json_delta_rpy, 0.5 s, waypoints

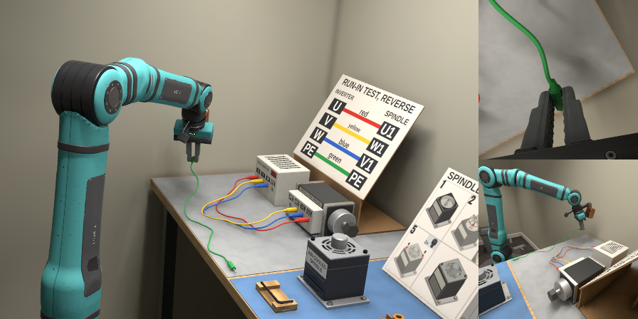R 540 475 920, 17 31 -94, -86 51 1, 11. Camera -230 -1234 1538, 45 83 -31, 89 -45 8

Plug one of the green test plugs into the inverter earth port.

{"arm": {"position": {"x": 76.4, "y": -81.6, "z": 6.9}, "rotation": {"roll": -0.3, "pitch": -0.5, "yaw": -33.1}, "grip": 0.00}}
